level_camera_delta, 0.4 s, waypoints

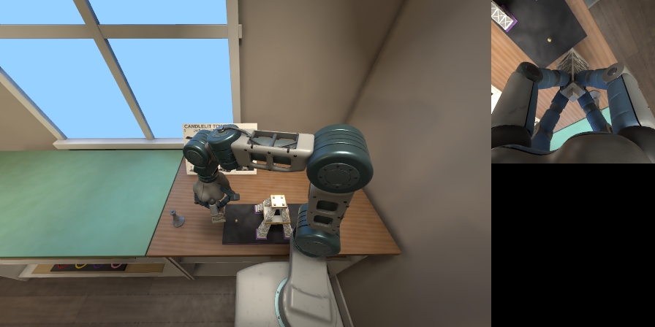R -106 518 308, -1 100 0, -99 -1 -15, 20, tips 0 -20 155, 20 0 156, 0 19 156, -20 0 156. Base. Head 0 45. Camera 754, 0 71 71, 100 0 0

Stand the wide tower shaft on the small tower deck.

R649430525500510500485t500532478i453500458m500453458r548500458 B500500500
